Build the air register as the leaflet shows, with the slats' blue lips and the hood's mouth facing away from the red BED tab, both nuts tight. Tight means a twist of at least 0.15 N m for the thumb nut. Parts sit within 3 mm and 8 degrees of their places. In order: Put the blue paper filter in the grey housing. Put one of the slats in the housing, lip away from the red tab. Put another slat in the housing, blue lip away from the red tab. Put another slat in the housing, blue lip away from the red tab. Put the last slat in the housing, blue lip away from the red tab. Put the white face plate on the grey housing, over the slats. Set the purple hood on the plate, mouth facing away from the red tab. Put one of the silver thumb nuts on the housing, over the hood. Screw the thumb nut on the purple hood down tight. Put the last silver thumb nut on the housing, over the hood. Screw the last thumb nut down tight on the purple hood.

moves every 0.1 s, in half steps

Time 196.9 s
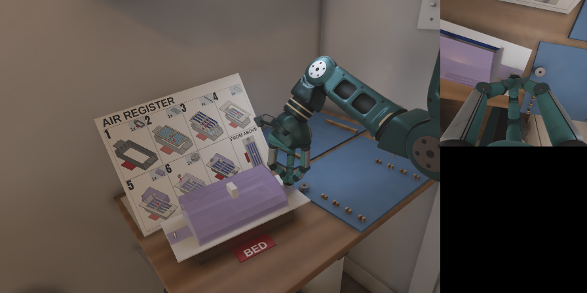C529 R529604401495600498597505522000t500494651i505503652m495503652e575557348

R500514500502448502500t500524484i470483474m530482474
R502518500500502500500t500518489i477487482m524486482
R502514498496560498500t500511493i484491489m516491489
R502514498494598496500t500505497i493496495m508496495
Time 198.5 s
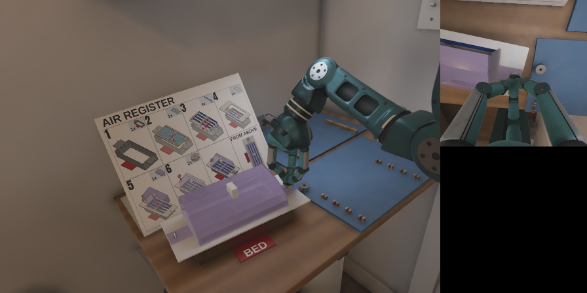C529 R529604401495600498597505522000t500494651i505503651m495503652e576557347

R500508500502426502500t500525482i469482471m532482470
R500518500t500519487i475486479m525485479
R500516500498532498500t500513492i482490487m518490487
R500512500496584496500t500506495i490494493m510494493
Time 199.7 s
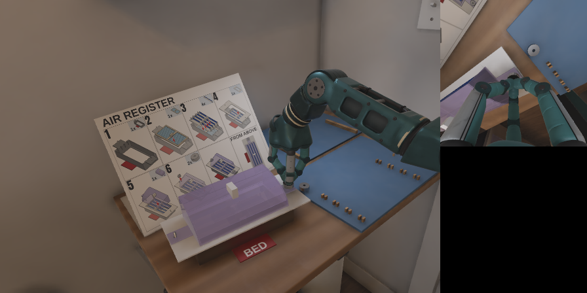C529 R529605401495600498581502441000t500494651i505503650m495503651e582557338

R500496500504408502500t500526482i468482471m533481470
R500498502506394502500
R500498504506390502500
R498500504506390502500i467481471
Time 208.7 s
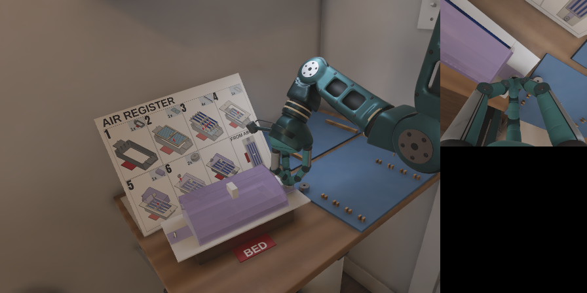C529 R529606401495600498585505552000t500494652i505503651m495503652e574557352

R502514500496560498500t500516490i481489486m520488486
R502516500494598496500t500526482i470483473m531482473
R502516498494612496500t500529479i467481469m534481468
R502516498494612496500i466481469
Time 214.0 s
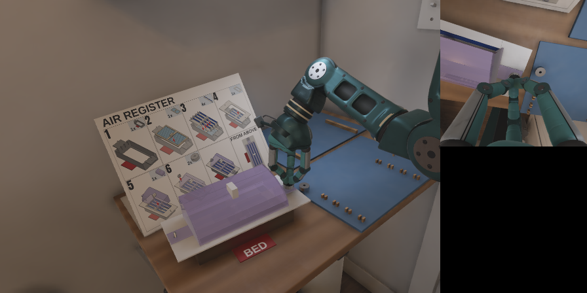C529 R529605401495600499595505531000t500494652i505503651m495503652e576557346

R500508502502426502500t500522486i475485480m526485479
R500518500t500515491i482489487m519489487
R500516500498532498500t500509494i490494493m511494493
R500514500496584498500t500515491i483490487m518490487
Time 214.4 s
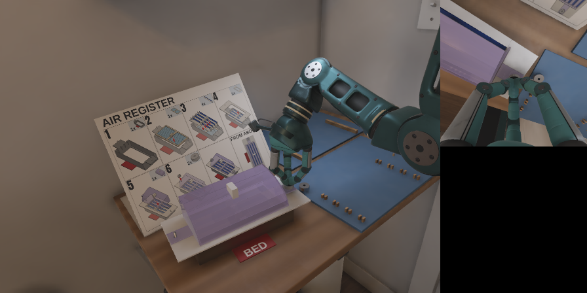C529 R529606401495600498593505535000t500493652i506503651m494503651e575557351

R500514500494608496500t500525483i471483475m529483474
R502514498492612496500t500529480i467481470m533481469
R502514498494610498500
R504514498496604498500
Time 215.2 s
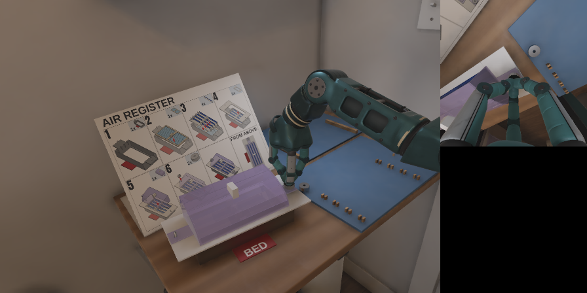C529 R529605401496600497584502445000t500494652i505503651m495503652e582557338

R500496502504408502500
R500498502506394504500
R500498502506390504500
R500500502506388502500
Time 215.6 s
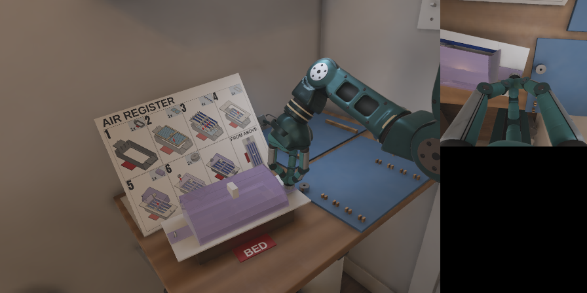C529 R529605401495600498598505521000t500494652i505503651m495503652e577557345

R500504502504406502500t500525483i471483475m530483474
R500514502502448502500t500519488i478487483m523487483
R500518500500502500500t500512493i485492490m515491490
R500514498496560498500t500510495i489493493m512493493
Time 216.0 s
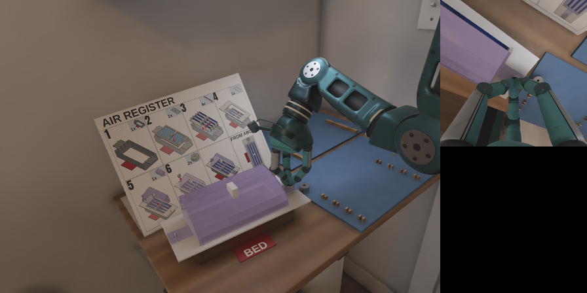C529 R529606401494600499590506544000t500494652i506503652m495503652e574557351

R502514498494598496500t500520487i476486481m524486481
R502514498492612496500t500529479i467481469m534481468
R502514498494612496500
R502514498494608496500i467481469
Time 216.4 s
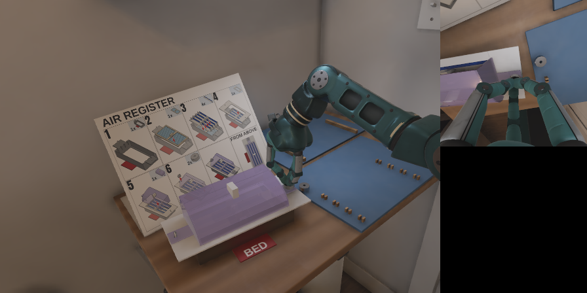C529 R529606401495600498594504466000t500494652i505503651m495503651e579557341

R504514498496596498500t500529480m534480469
R506514500498560498500
R506514500
Ri467481469
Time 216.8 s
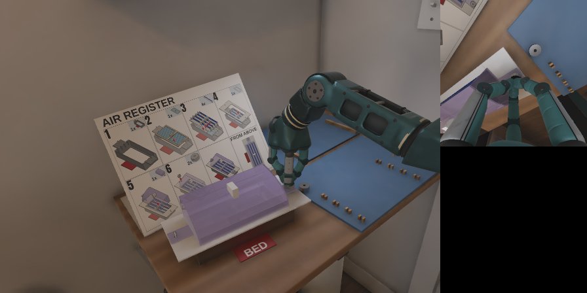C529 R528606401494600498577503436000t500494652i505503651m495503652e583557338

hold
hold
R508500500498504498500
R508488500500498498500
R504488502502462500500m534480468
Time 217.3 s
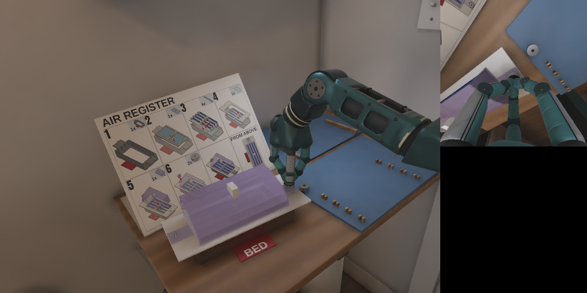C529 R529604401495600498579502439000t500494652i505503651m495503652e583557337

R502494500504422502500
R500498500504400502500
R498498502506390502500
R498498504506388502500
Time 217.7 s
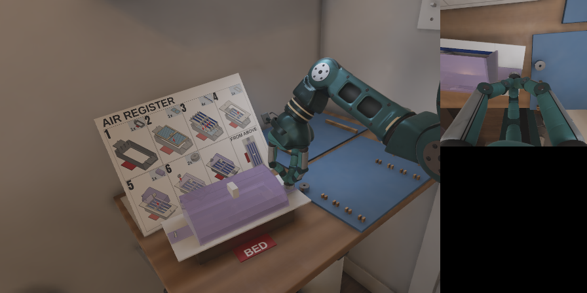C529 R529604401496600498600504500000t500494652i505503651m495503652e578557343

R500502504504392502500
R500516502502426502500t500525483i471483475m530483474
R500532500t500519488i478487483m523487482
R500528498498532500500t500513492i485492490m515491489
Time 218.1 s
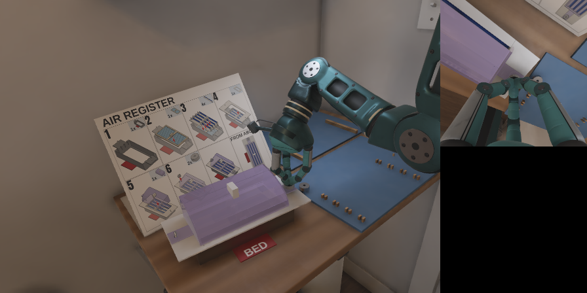C529 R529606401494600498587506548000t500494652i506503651m495503651e574557352

R502524498496584496500t500518489i479488484m522487484
R502524498492608496500t500527480i468482470m532481470
R502524498492612496500t500529479i467481469m533481469
R502524498492610496500t500529480
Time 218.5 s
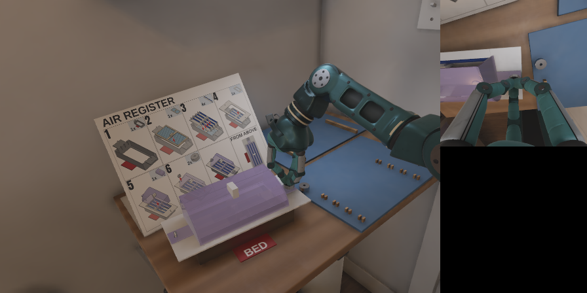C529 R529606401495600498597505474000t500494651i506503651m495503651e579557342

R504524498494604496500i467481470
R504514498496580496500m534480469
R506496498496540498500
R506488500498490498500
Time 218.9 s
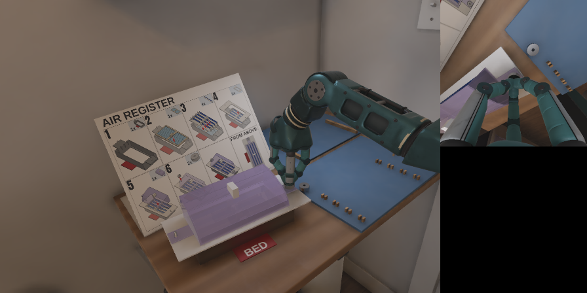C529 R529606401495600498576502435000t500494652i505503651m495503652e583557337

R502488502504440500500
R500492500506408502500i467481469
R500498500506394502500
R498500502506390502500
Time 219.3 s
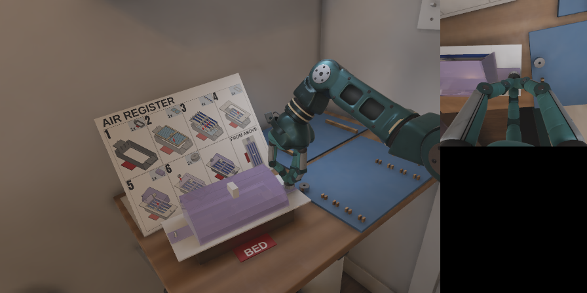C529 R530604401496600498600504499000t500494652i505503651m495503652e579557342

R498500504506388504500
R500506504504404502500t500528480i468482471m533481470
R500524502502448500500t500522485i475485479m526485478
R500532500498502500500t500515490i482489487m519489486
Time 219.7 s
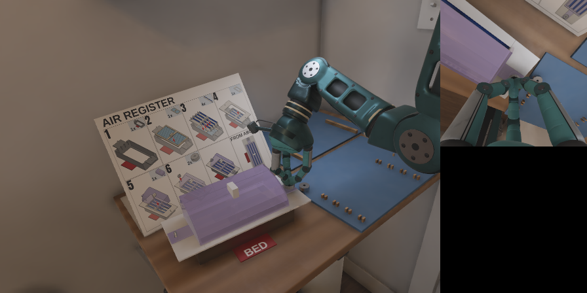C529 R529606401495600498586505551000t500494652i506503651m495503651e574557351

R502524498496560498500t500513493i485491490m516491490
R500524498494598496500t500523485i473484478m527484478
R500524498492612496500t500529479i467481469m533481469
R502524496492606498500t500529480
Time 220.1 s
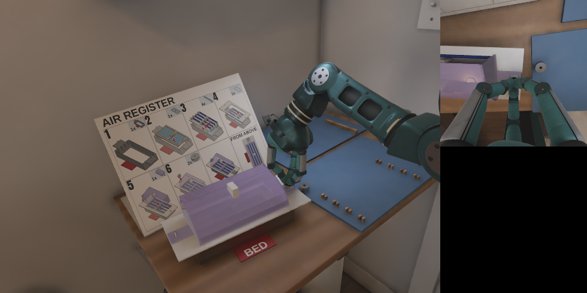C529 R529606402495600498599505485000t500494651i506503651m495503651e578557343

R502524496494582498500i467481470
R502524496496554498500m534480469
R504524496498528498500
hold
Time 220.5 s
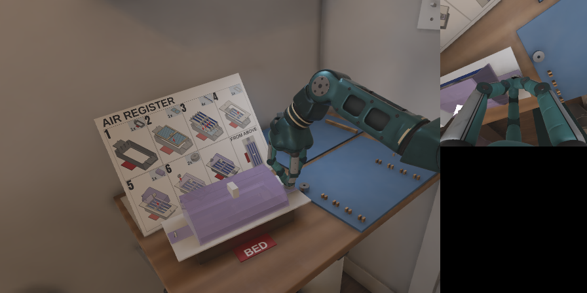C529 R529606402493600499588506453000t500494651i506503651m495503651e581557338

Rt500529480
hold
hold
R504524498494526496500
R504524498494548496500
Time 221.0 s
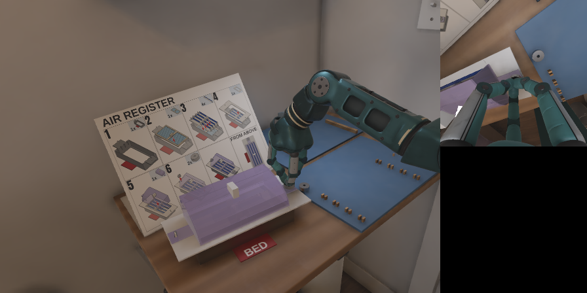C529 R528606402493600499585505447000t500494651i506503651m495503651e582557338

R506524498496536496500
hold
hold
hold
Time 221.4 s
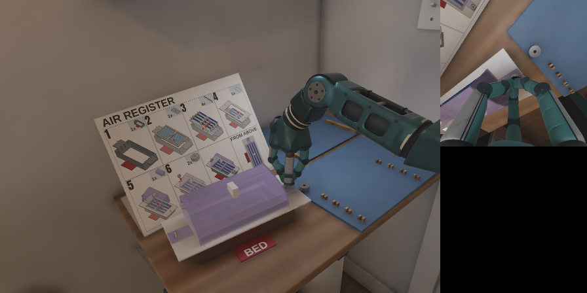C529 R528606402493600499576505435000t500494651i506503651m495503651e583557337

hold
R506506496
R508492496496500498500
R506490500494486506500
R502492502493470514500t500529480m534481469
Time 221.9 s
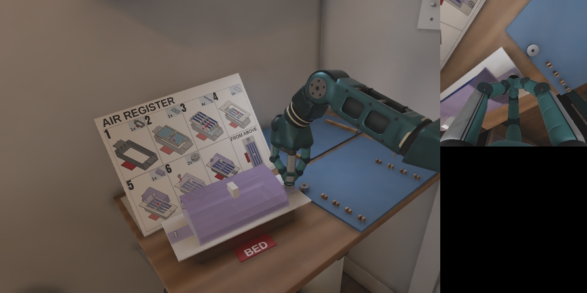C529 R529605401493600496579503438000t500494652i505503651m495503652e582557337

R502496502491460518500t500519487i477486481m524486480
R504498504491460518500t500499496i497498495m503498494
R502500504495474512500t500484500i513508501m487508500
Rt500483501i515508501m485509501
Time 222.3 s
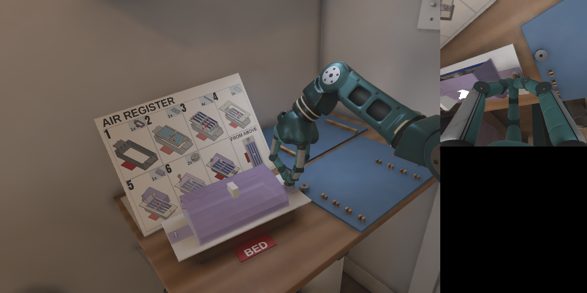C529 R530604401484598488591510460002t500490650i507504650m493504650e579557340

R498510500
R500520500500500500500
R500522500
R500520500t500504500i498499500m502499500
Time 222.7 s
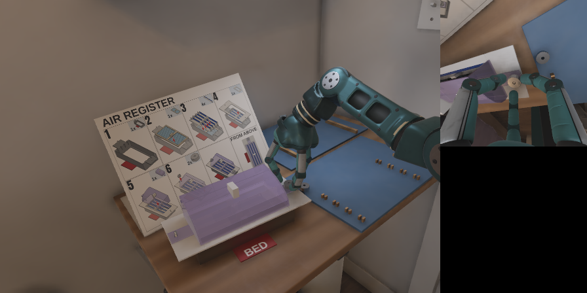C529 R530607401484598488591511461030t500476653i520512652m480512652e579557340

R500512500t500510500i493496500m508495500
Rt500511500i490494500m510494500
Rt500507497i492495496m508495496
Rt500515490i480488486m518490487
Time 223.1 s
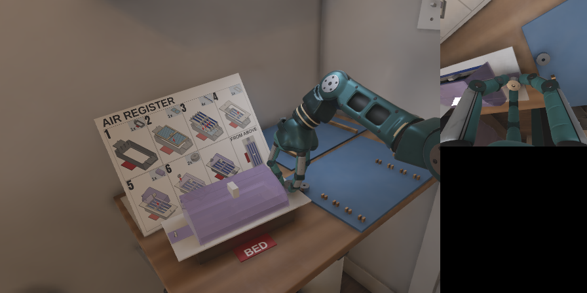C529 R530609402483598488591511461022t500481654i518510654m484509654e579557340

Rt500525483i469482475m529484476
Rt500521487i472484480m524486482
Rt500521488i472484480m525486483
Rt500523486i469482476m528484479
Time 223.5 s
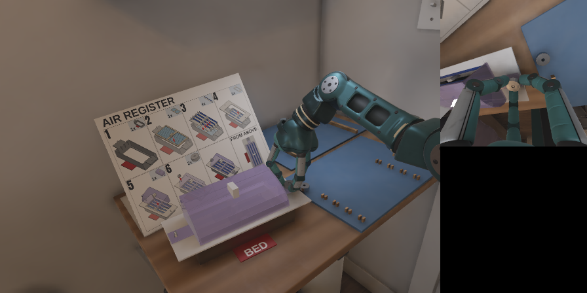C529 R530609402484598488591510460021t500482652i518510652m485509651e579557340

Rt500526484i466480473m530483476
hold
Rm530483476
R500498498498500502500
R500498498498510502500
R500498498498518502500
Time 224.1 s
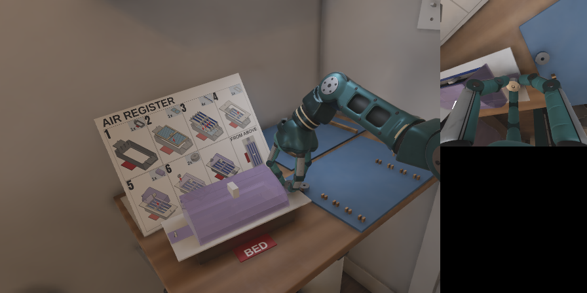C529 R530609402484598489589510455020t500483651i517510652m485509651e579557339

R500498498500522502500t500523486i468481475m528485479
R500498500500526502500t500518490i473484481m523488484
R500498500500526502500t500521488i471483478m527486481
R500498500500526502500t500524486i470482477m529484478
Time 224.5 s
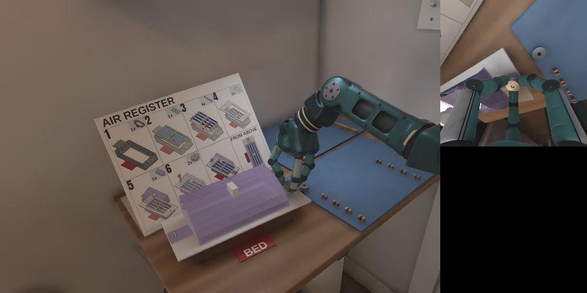C529 R530609401482598492580510440018t500482652i515509651m486508651e581557336

R500496500500526502500t500526484i470482476m530484477
R500496500500524502500t500521489i477486484m523487485
R500496502500516502500t500508497i492495496m508495496
R500498502t500499500i501500500m499500500
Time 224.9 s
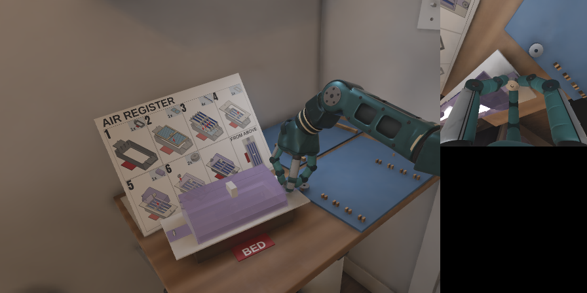C529 R530609401480598495571511430019t500480652i515509650m485508651e583556333

Ri502501500m499501500
Rt500499499i502501500m498501500
Rt500500499
R500500500498498498500
R500500500498480498500
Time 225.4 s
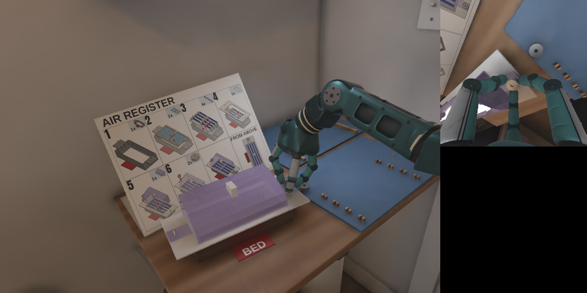C529 R530609402480598495571511430024t500478652i517510651m483510651e583556333

R500500500500460500500
R500500502500450502500t500501500
R500500502500452500500t500499501i503502502m500500501
R500500500500470500500m505497501
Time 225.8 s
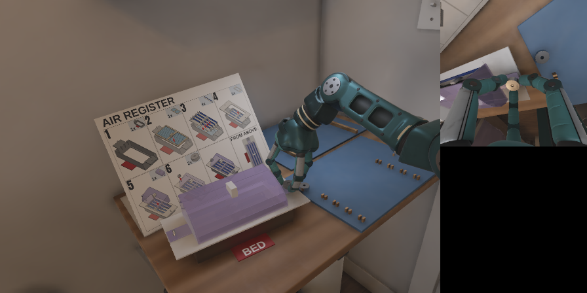C529 R530609402482598489588511453024t500478652i517510651m483510651e579557339

Rt500504498i497498499m504498498
Rt500516493i481489490m518490489
R500500500500500500500t500522489i475485484m523487483
Rt500517492i481489489m518489488
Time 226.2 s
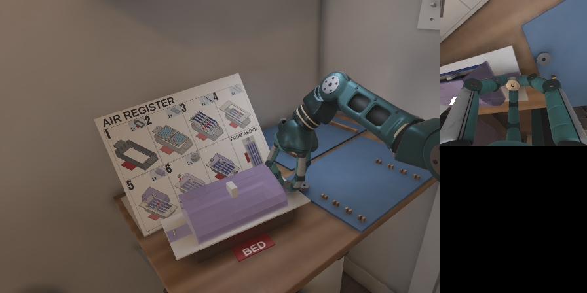C529 R530609401483598488591511461020t500480652i516509651m486508651e579557340

Rt500519490i479488486m521488485
Rm521488486
hold
Rt500520489i477487485m523487484
Rt500523488i474485482m526485481
Rt500525486i471484479m529483478
R500498500500502500500t500526484i470483477m530483476
R500498500500510500500
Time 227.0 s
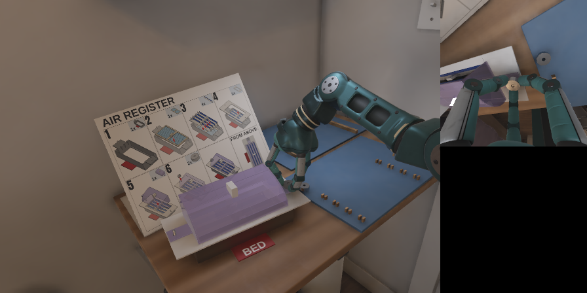C529 R529609401484598488591510459019t500481651i516509650m486508651e579557340

R502498500500520500500t500526485
R502498500500524502500t500523487i472485480m528484479
R500498498500526502500t500519491i478488486m523487485
R500498500500526500500t500522488i475486483m526485481
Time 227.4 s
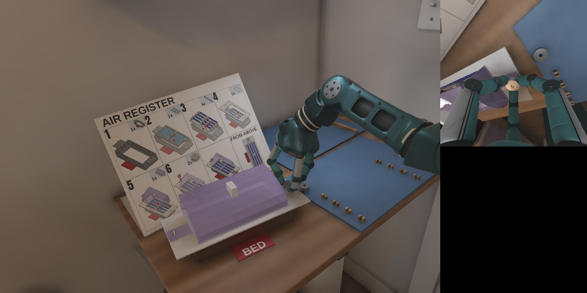C529 R530609401481598491582511444019t500480651i515509650m486508651e581557336

R500498500500526500500t500525486i472485480m528483478
R500498500500526500500t500526484i471484478m530483476
R500498500500524500500i471484479
R500498500500516502500i471485479m529483477
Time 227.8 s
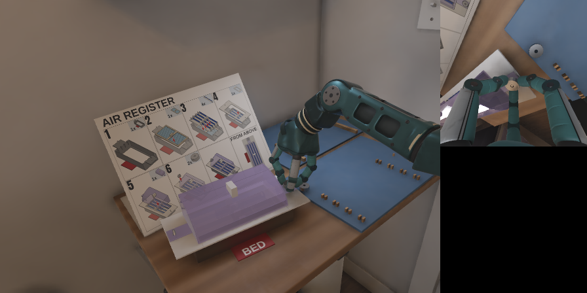C529 R530609401480598495571511431018t500481651i514508650m486508650e583556333

Ri471485479
hold
hold
Ri471485479m529482477
Ri471485479m529482477
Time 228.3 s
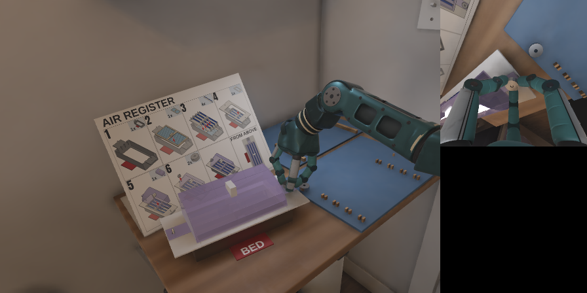C529 R530609401480598495571511430018t500480651i514508650m486508650e583556333

Ri471485479m529482477
Ri471485479m529482477
Ri471485479m529482477
Ri471485479m529482477
R500496500i471485479m529482477
Ri471486479m529482477
Rt499527484i471486479m529482477
Rt499527484i471486479m529482477
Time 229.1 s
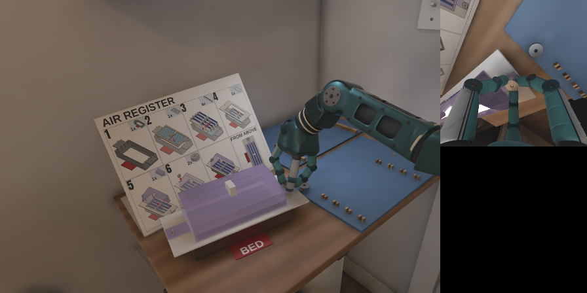C529 R530609401480598495570511430018t500480651i514508650m486508650e583556333

Rt499527484i471486479m529481477
Rt499527484i471486479m529481477
Rt500514493i484492491m516490490
Rt500501500i499500500m501500500
R500496500498486500500t500499500i501500500m499500500
R498496502500456500500
